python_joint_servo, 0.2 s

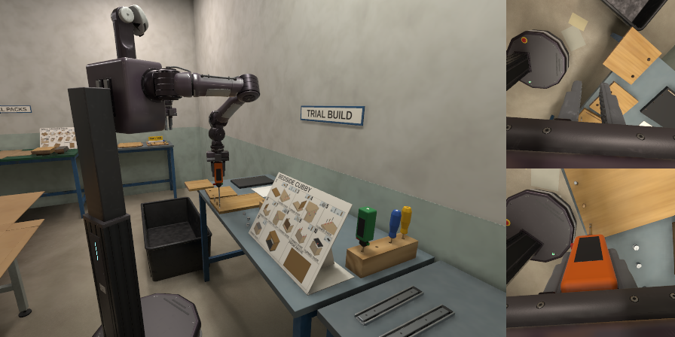R joints 90 41 -119 113 -63 -11 114, 384 -166 204, 0 0 -100, 71 -70 0, 42. L joints 125 58 -120 111 -84 16 49, 447 291 413, 0 0 -100, 100 0 0, 22. Torso joints 926. Base. Camera -574 -1045 556, 80 55 -24, 57 -82 0
right.servo_j([1.577, 0.722, -2.079, 1.973, -1.100, -0.190, 1.986])
right.gripper.move(0.042)
left.servo_j([2.183, 1.010, -2.100, 1.931, -1.463, 0.287, 0.851])
left.gripper.move(0.022)
torso.move(0.926)
base.move(0.000, 0.000, 0.000)

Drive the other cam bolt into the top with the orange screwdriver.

right.servo_j([1.567, 0.721, -2.084, 1.965, -1.091, -0.196, 1.984])
right.gripper.move(0.032)
left.servo_j([2.183, 1.007, -2.099, 1.929, -1.464, 0.289, 0.850])
